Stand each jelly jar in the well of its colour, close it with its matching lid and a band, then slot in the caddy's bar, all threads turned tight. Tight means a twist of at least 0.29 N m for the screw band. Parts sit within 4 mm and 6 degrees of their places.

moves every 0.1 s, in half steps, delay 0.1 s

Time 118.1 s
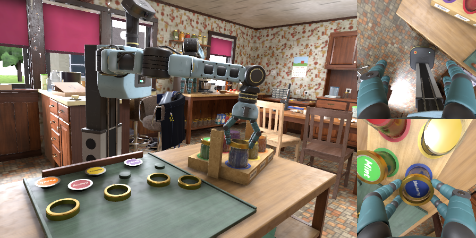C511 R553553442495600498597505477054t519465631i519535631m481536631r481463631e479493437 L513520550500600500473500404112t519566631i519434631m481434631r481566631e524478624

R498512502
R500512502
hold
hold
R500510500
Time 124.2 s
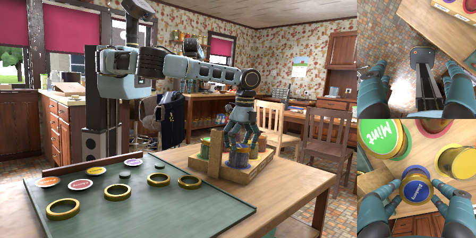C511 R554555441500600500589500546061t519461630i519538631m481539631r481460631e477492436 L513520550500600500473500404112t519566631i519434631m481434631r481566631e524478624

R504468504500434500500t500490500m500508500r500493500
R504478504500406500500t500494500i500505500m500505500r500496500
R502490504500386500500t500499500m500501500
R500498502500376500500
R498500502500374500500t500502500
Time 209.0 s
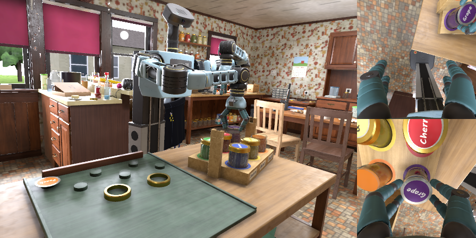C511 R562554502500600500411500546052t519466631i519534631m481535631r481466631e494505466 L559520556500600500442500419112t519566631i519434631m481434631r481566631e594477622

R498514500
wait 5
R496500500
hold
hold
hold
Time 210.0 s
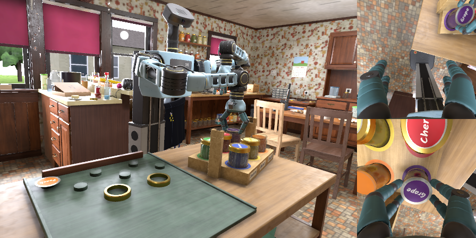C511 R562556501500600500411500546052t519466631i519534631m481535631r481465631e494506466 L559520556500600500442500419112t519566631i519434631m481434631r481566631e594477622

R498502500
Ri500501500m500501500r500501500
R496498500t500498500i500502500m500502500r500498500
R496490498t500495500i500505500m500505500r500495500
R489476493500492500500t500489500i500510500m500510500r500489500
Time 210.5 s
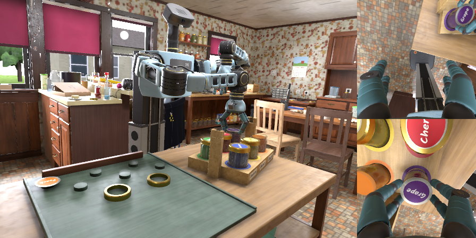C511 R562556501500600500411500546054t519465631i519535631m481535631r481465631e494506466 L559520556500600500442500419112t519566631i519434631m481434631r481566631e594477622

R481462481500480500500t500491500
R461456457500456500500m500506500r500494500
R441456436500436500500
R424468418500422500500
R415480408500416500500
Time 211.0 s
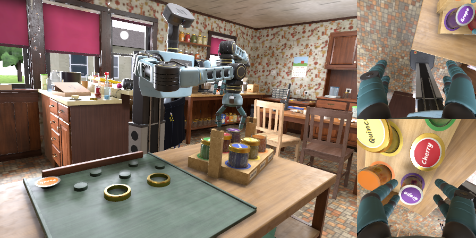C511 R553548492501600500401501515072t519456631i519544631m481544631r481456632e484502460 L559520556500600500442500419112t519566631i519434631m481434631r481566631e594477622

R411492404500418500500
R410500403498420502500
R411506404498426502500
R413508404498432502500
R413508406500438502500
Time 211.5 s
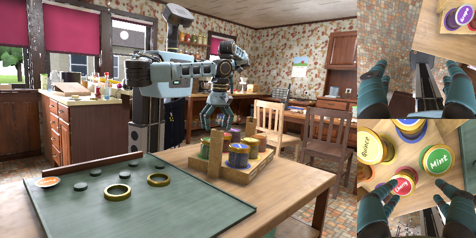C511 R534548471501600500409501458072t519456631i519544631m481544631r481456632e459500455 L558520555500600500442500419112t519566631i519434631m481434631r481566631e594477622

R413506404500442500500
R413506404500446500500
R413506404498452500500
R411506406498458502500
R415508408498462502500
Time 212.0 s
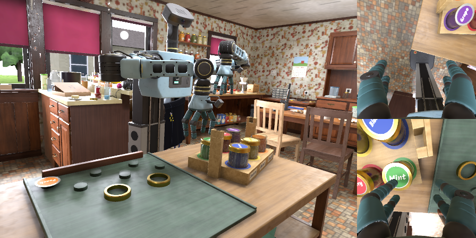C511 R516550450501600500432501427072t519456631i519544631m481544631r481456632e439497458 L558520555500600500442500419112t519566631i519434631m481434631r481566631e594477622

R424510420498470502500
R437510433498478500500
R450510448498486500500
R461510461500490500500
R476506476
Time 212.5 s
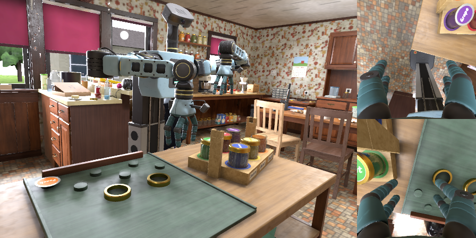C511 R503552436500600500445500417073t519456631i519544631m481544631r481456632e431495460 L558520555500600500442500419112t519566631i519434631m481434631r481566631e594477622

hold
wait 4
R500498504
hold
R502498504
hold
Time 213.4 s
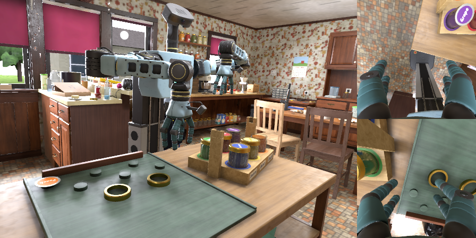C511 R501553433500600501446501416073t519456631i519544631m481544631r481456632e429494461 L558520555500600500442500419112t519566631i519434631m481434631r481566631e594477622

R500498504
hold
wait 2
R496504498500498500500
R493516490
R486530479500496500500e502496500 Le498500500
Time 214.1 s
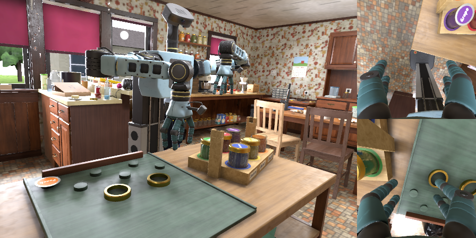C511 R500554433500600501446501416073t519456631i519544631m481544631r481456632e429494461 L558520555500600500442500419112t519566631i519434631m481434631r481566631e594477622

R478542470502496500500e502494498
R469548460502494500500e500492500
R459554457500494500500e496498500
R454554455e494502502
R453548457496498500500e492504503
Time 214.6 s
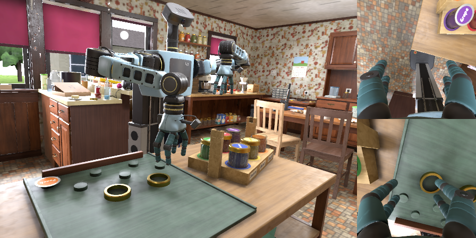C511 R494565424500600502450502414073t519456631i519544631m481544631r481456632e429494461 L558520555500600500442500419112t519566631i519434631m481434631r481566631e594477622

R457538465496498500500e492504503
R468526474e494502500
R481514487e498500500
Re500498498
Re500498498
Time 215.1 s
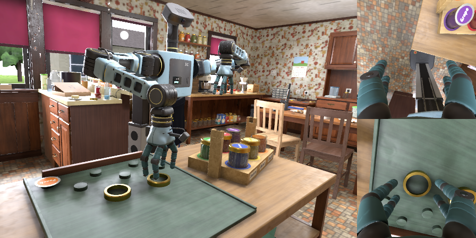C511 R488571419500600501451501413073t519456631i519544631m481544631r481456632e428494462 L558520555500600500442500419112t519566631i519434631m481434631r481566631e594477622

Re502498498
R500498502e504490498 Le498500498
hold
R500502502
R500514502
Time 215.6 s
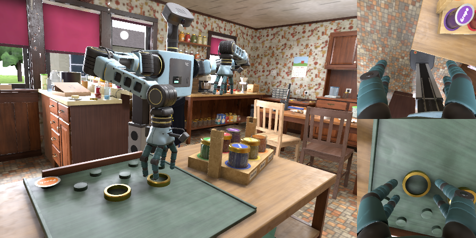C511 R488571419500600500451500413073t519456631i519544631m481544631r481456632e428493462 L558520555500600500442500419112t519566631i519434631m481434631r481566631e594477622

R500524502
R500532502
R498530504
R500522504
R498514504
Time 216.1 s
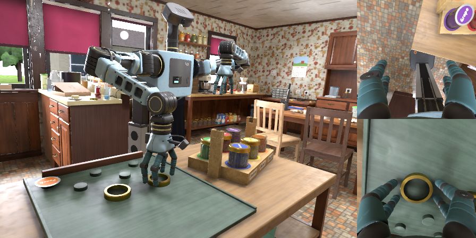C511 R488577419500600501450500413073t519456631i519544631m481544631r481456632e430493461 L558520555500600500442500419112t519566631i519434631m481434631r481566631e594477622

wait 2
R500498502
hold
R500498502
R500498502500498500500t500511500i500489500m500489500r500511500
R498498502500496500500
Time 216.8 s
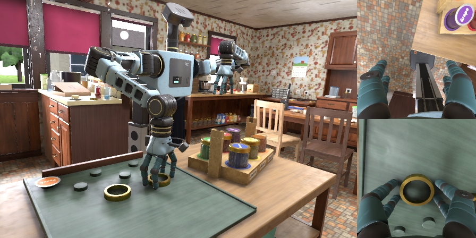C511 R488578419500600500451500413069t519457631i519543631m481543631r481457632e430494461 L558520555500600500442500419112t519566631i519434631m481434631r481566631e594477622

Rt500506500i500495500m500495500r500505500
R498498502498494500500t500503499i500494499m500493499r500505499
R500498502498494500500t500509498i500484497m500483497r500515497
R500498504500494500500t500516497i500475495m500473495r500525495
R505488508500496500500m500475495
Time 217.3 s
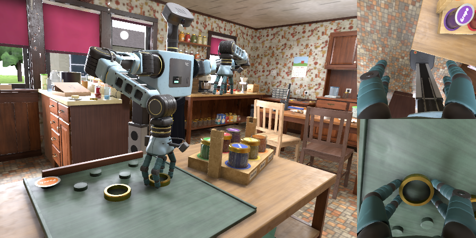C511 R488578419500600500454500411056t519464631i519536631m481537631r481463631e430494461 L558520555500600500442500419112t519566631i519434631m481434631r481566631e594477622

R509470515
R522444526500498500500
R535422541500498500500
R544408555500496500500
R551402560500494500500
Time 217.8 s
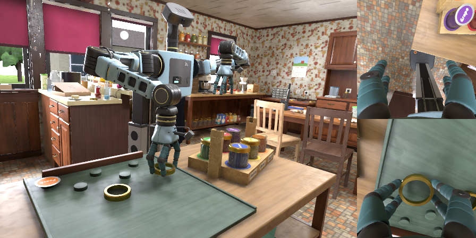C511 R493566424500600500456500410055t519464631i519535631m481536631r481464631e428492462 L558520555500600500442500419112t519566631i519434631m481434631r481566631e594477622

R559408570500490500500
R568424579502486500500
R577444588502482500500
R583462596502476500500
R586474602500470500500e569478479
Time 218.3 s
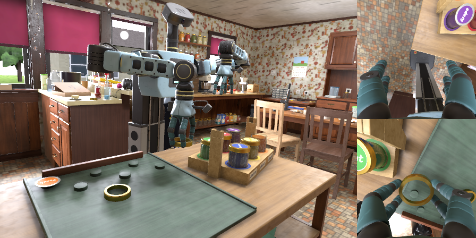C511 R508551441500600500466500406055t519464631i519535631m481536631r481464631e433490459 L558520555500600500442500419112t519566631i519434631m481434631r481566631e594477622

R588480604500464500500e577476478
R588484604500458500500e585470482
R588484602502454500500e595474485
R588486602502448500500
R588484602502442500500
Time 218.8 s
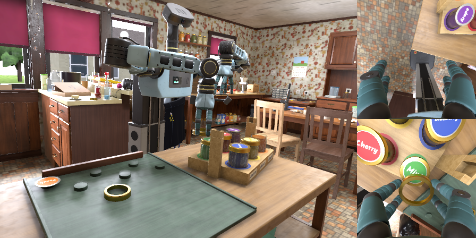C511 R527548462499600499496499400055t519464631i519535631m481536631r481464631e452484455 L558520555500600500442500419112t519566631i519434631m481434631r481566631e594477622

R588486604502436498500
R588488602502432498500
R588492602502426498500
R588494604502420500500e616488527
R588500602502416498500
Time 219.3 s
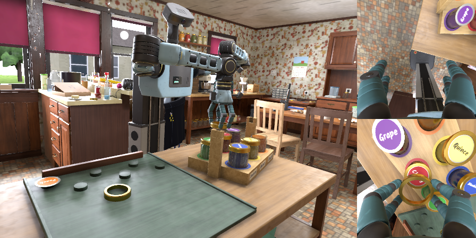C511 R546546483499600500546500411055t519464631i519535631m481536631r481464631e475482457 L558520555500600500442500419112t519566631i519434631m481434631r481566631e594477622

R586506600502412498500
R575514589502418498500
R559520570500432498500
R538518547500454498500
R520512525
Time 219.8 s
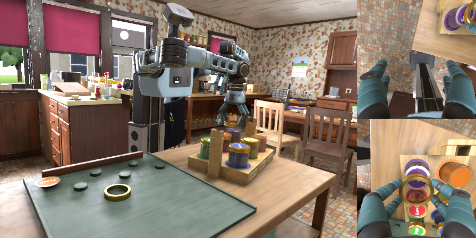C511 R562548501499600500586500449055t519464631i519535631m481536631r481464631e495483465 L559520556500600500442500419112t519566631i519434631m481434631r481566631e594477622

R505504510502490498500
hold
hold
hold
hold
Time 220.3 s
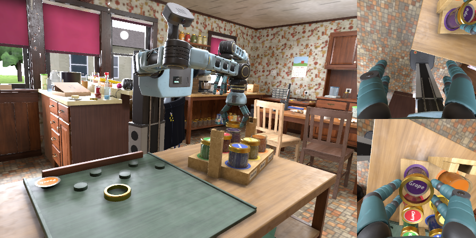C511 R563549502500600500588500452055t519464631i519535631m481536631r481464631e495483466 L559520556500600500442500419112t519566631i519434631m481434631r481566631e594477622

R498500500
R498500498
R498500496
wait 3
R492504501501500488500
R488508501502500480500
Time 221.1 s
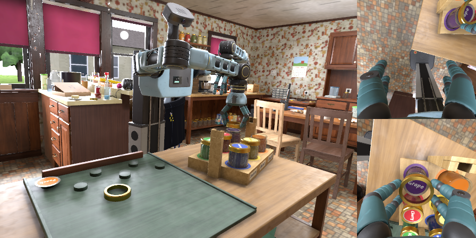C511 R563549501500600500588500452055t519464631i519535631m481536631r481464631e494483465 L559520556500600500442500419112t519566631i519434631m481434631r481566631e594477622

R488514501504500480500
R490514501503500486500
R496514500
R498512502
R506508504
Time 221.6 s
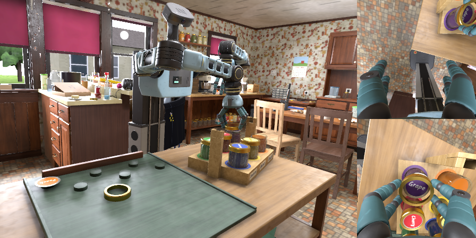C511 R561552501512599502587491452055t519464631i519535631m481536631r481464631e490485462 L558520556500600500442500419112t519566631i519434631m481434631r481566631e594477622

R510504503
R510502503498500506500
R504504504497500514500
R500506502497500518500
R496508502497500518500
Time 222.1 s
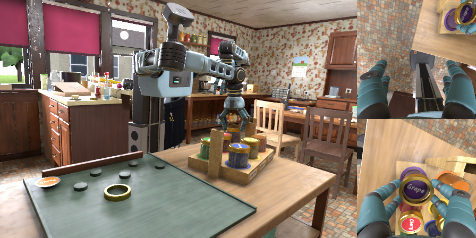C511 R563554502507600501588495452055t519464631i519535631m481536631r481464631e494486465 L558520556500600500442500419112t519566631i519434631m481434631r481566631e594477622

R496510500
R496510500
R496506500498500500500
R496502500498500500500
hold
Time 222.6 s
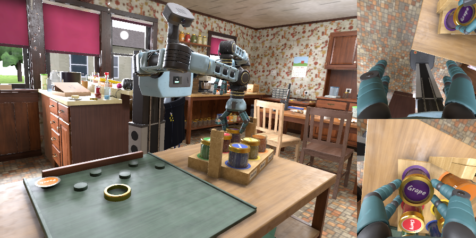C511 R563555502500600500588500452055t519464631i519535631m481536631r481464631e496486466 L559520556500600500442500419112t519566631i519434631m481434631r481566631e594477622

hold
R498502500500522500500
R498504500500548500500
R498506500500584500500e502496502
R498506500500610500500
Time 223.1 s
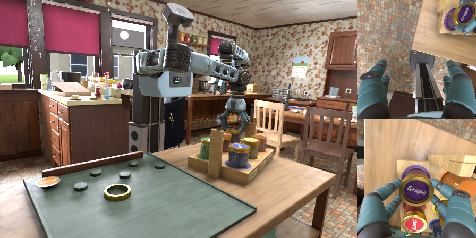C511 R563555502500600500579500439055t519464631i519535631m481536631r481464631e496486466 L559520556500600500442500419112t519566631i519434631m481434631r481566631e594477622

R498504500500628500500
R498504500500634498500
R498504498500636498500
R498504498500636498500e502496502
R498506498500636500500
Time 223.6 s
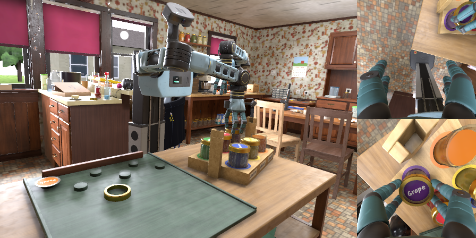C511 R563556501500600500497500400054t519465631i519535631m481536631r481464631e496485466 L559520556500600500442500419112t519566631i519434631m481434631r481566631e594477622

R498506500500636500500
R498504498500636500500
R498504498500636500500t499514498i501478495m501476495r501523495e504494504
R498504498500636500500i501478495m501476495r501523495
R500506500500636500500i501478495m501476495r501523495
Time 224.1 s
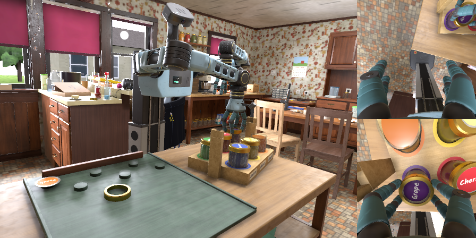C511 R562556501500600500420500440054t519465631i519535631m481536631r481464631e496484466 L558520556500600500442500419112t519566631i519434631m481434631r481566631e594477622

R500504500500636500500i501478495m501476495r501523495
R498504500500636500500i501477495m501476494r501523495
R498504498500636500500i501477495m501476495r501522496
R498504500500636500500i501477495m501475495r501522496e506490506
R498504500500636500500i501477495m501476495r501522496
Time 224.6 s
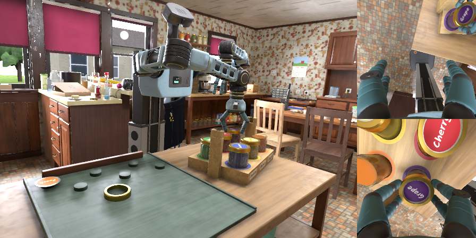C511 R562556501500600500411500545054t518465631i519535631m481537631r481464631e496482467 L558520556500600500442500419112t519566631i519434631m481434631r481566631e594477622

R498504500500636500500i501477495m501476495r501522496
R498504500500636500500i501477495m501476495r501522496
R498504500500636500500i501477495m501476495r501522496
R498504500500636500500i501477495m501476495r501522496
R498504500500632500500i501477495m501476495r501522496
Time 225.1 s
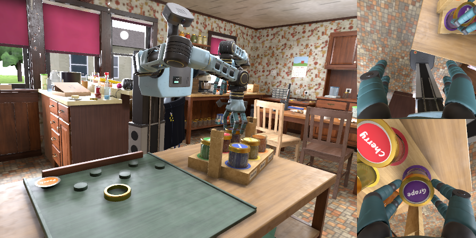C511 R562556501500600500490500599055t518465631i519535631m481537631r481464631e497480467 L558520556500600500442500419112t519566631i519434631m481434631r481566631e594477622

R498504500500614500500i501477495m501476495r501522496e504490506
R498504500500588500500i501477495m501476495r501522496
R498504500500554500500i501477495m501476495r501522496
Ri501477495m501476495r501522496
Ri501477495m501476495r501522496
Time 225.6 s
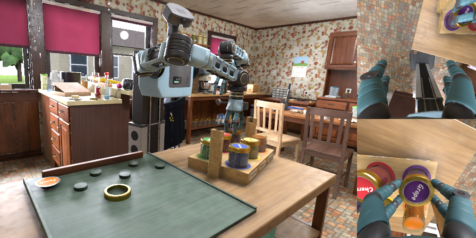C511 R562556502500600500555500583055t518465631i519535631m481537631r481464631e497478468 L559520556500600500442500419112t519566631i519434631m481434631r481566631e594477622

Ri501477495m501476495r501522496
Ri501477495m501476495r501522496
Rt500510499i501483497m501481497r501517497
R500500498t500503500i500494500m500494500r500506500
R500496498t500499500i500501500m500501500r500499500
R498484498500494500500t500497500i500503500m500503500r500497500
R496474498500482500500t500495500i500505500m500505500r500495500
R492466499500456500500t500490500i500509500m500509500r500491500
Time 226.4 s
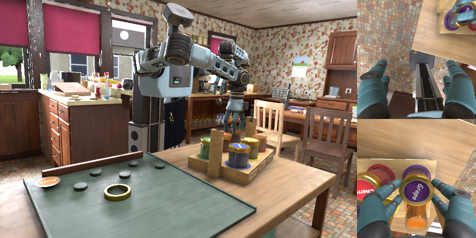C511 R562555501500600500555500583060t519462631i519538631m481539631r481462631e496478468 L559520556500600500442500419112t519566631i519434631m481434631r481566631e594477622

R488470499500426500500i500509500m500507500r500493500
R490480499500396500500t500495500i500505500m500504500
R494490500500374500500t500499500
R498498500500362500500t500501500
R498500502500358500500e504510500
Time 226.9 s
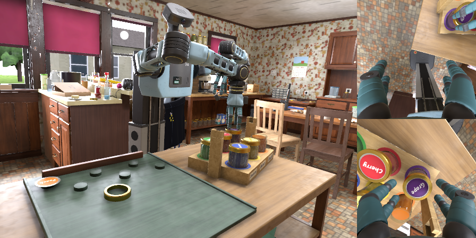C511 R561550501500600500492500600076t519454631i519546631m481546631r481455631e494478466 L558520556500600500442500419112t519566631i519434631m481434631r481566631e594477622

R498500502500358500500
R498498502500356500500
R498498500500356500500
R498500500500356500500
R498500500500358500500
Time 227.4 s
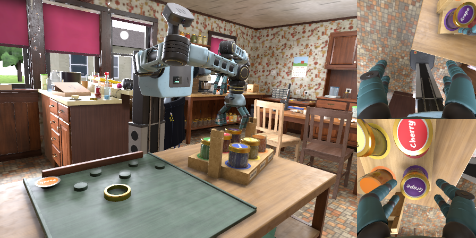C511 R561550501500600500409500541076t519454631i519546631m481546631r481455631e495481466 L559520556500600500442500419112t519566631i519434631m481434631r481566631e594477622

R498500502500358500500e502508500
R498500500500358498500
R498500500500360498500
R502510502500372500500
R504520504500388500500
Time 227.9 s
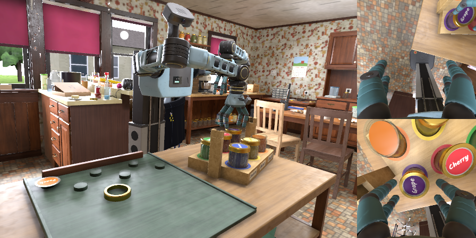C511 R561551501500600500419500441076t519454631i519546631m481546631r481455631e495483465 L559520556500600500442500419112t519566631i519434631m481434631r481566631e594477622

R506528504500420500500
R504528502500450498500
R502520502
R498510502500492500500
hold
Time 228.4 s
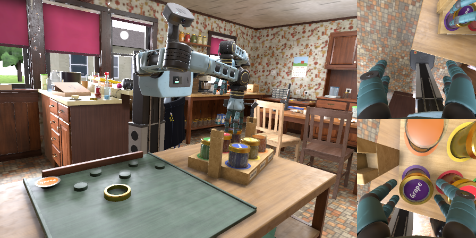C511 R562556501500600500455500410076t519454631i519546631m481546631r481455631e496486466 L559520556500600500442500419112t519566631i519434631m481434631r481566631e594477622

hold
hold
Rt500507500i500494500m500494500r500506500
R498498500500502498500t500513500i500488500m500488500r500512500
R498498500500504498500t500513500i500488500m500488500r500512500
R498498500500506500500t500512500i500488500m500488500r500512500
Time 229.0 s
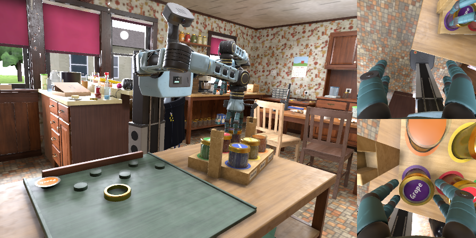C511 R562556501500600500455500411061t519462631i519539631m481540631r481461631e496486466 L559520556500600500442500419112t519566631i519434631m481434631r481566631e594477622

R498500500500506500500t500506499i500491499m500491499r500508499
R498504500500506500500t500520496i500470493m500469493r500529493
R498510500500508500500t500532489i500452481m500451481r500546481
R498514500500522500500t500536487i500448476m500447476r500551476
R498518500500540500500
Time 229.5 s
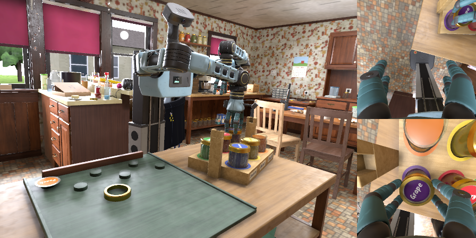C511 R562556501500600500451500413054t520466630i519536631m481537631r481465631e496486466 L558520556500600500442500419112t519566631i519434631m481434631r481566631e594477622

R498520500500570500500m500447475
R498520500500596500500t498533489
R498522500502612500500m500448476
R500522498502620500500
R498522500502620500500
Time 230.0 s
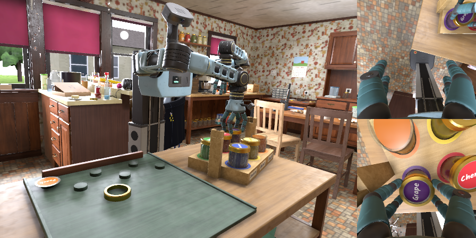C511 R562557501500600500410500455053t520467630i519536631m481537631r481466631e496486466 L558520556500600500442500419112t519566631i519434631m481434631r481566631e594477622

R498522500500622500500
R498522500500620500500
R498522502500620500500
R498522502500620500500
R498522502500622500500
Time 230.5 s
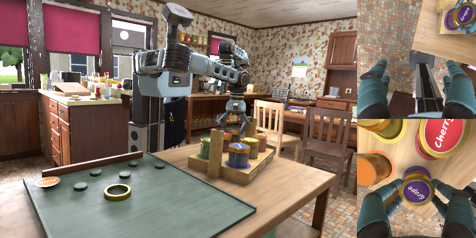C511 R562557501500600500409500541053t520467630i519536631m481537631r481466631e496487466 L558520556500600500442500419112t519566631i519434631m481434631r481566631e594477622

R498522502500622500500
R498522502500618500500
R498522502500604500500
R500522502500588500500
R500522502498578500500
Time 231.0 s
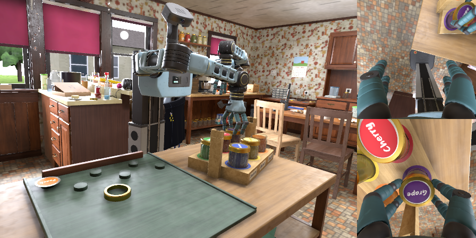C511 R562557501500600500471500596053t520467630i519536631m481537631r481466631e496487466 L558520556500600500442500419112t519566631i519434631m481434631r481566631e594477622

R500524502498572502500
R500522502500572502500
R500524502500572502500
R500522502500572500500
R500522502500570502500
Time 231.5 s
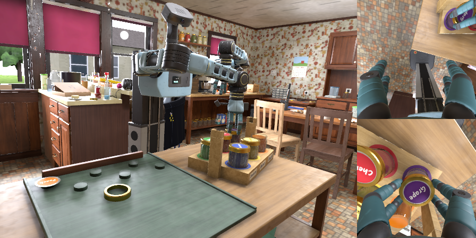C511 R562557501500600500524500597053t520466630i519536631m481537631r481466631e496487466 L558519556500600500442500419112t519566631i519434631m481434631r481566631e594477622

R500524502500570502500
R500524502500566502500
R500522502500548502500
hold
R500522500500510502500
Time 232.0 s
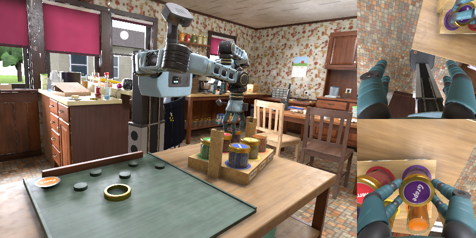C511 R562557501501600500564499577053t520466630i519536631m481537631r481466631e496487466 L558519556500600500442500419112t519566631i519434631m481434631r481566631e594477622

hold
hold
R502510500t499526493i500460486m500459486r500540486
R502496500498500502500t500509499i500485498m500485498r500514498
R500484500498494502500t500499500i500501500m500501500r500499500
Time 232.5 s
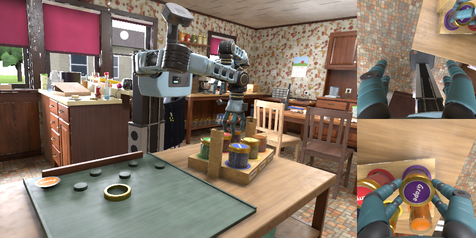C511 R562557501500600500565500576054t520466630i519536631m481537631r481465631e496487466 L558520556500600500442500419112t519566631i519434631m481434631r481566631e594477622

R496472500498484502500t500497500i500503500m500503500r500497500
R490464501500460500500t499495500i500505500m500504500r500496500
R486466501500432500500t499489500i500510500m500509500r500490500
R488480501500402500500t499490501i500507500m500507500r500491500
R494492500500382500500t499494501m500504500r500494500
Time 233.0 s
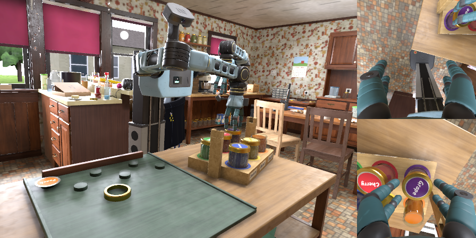C511 R561551501500600499534501594073t520455630i519545631m481546631r481456631e495485465 L558519556500600500442500419112t519566631i519434631m481434631r481566631e594476622

R498498500500372500500i500501500
R498500500500368500500m500499500
R498500500500366500500e500500500
R496500502500366500500
R498500502500366500500
